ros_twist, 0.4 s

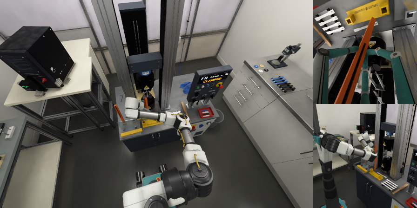R 635 -79 280, 31 -34 -89, 75 67 0, 10, tips 0 -24 199, 4 3 197, -4 3 197. Base. Head -15 57. Camera 52 -22 1244, 52 -14 -84, -26 -97 0

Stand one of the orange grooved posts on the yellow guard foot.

twist: {linear: {x: -0.018, y: -0.127, z: -0.001}, angular: {x: -0.01, y: 0.00, z: -0.71}}
gripper: {position: 0.028}
thumb: {thumb_x: 0.000, thumb_y: 0.000, thumb_z: 0.000}
index: {index_x: 0.002, index_y: -0.003, index_z: 0.000}
middle: {middle_x: -0.003, middle_y: -0.001, middle_z: 0.000}
cmd_vel: {linear: {x: 0.000, y: 0.000}, angular: {z: 0.000}}
head: {pan: 0.00, tilt: 0.00}
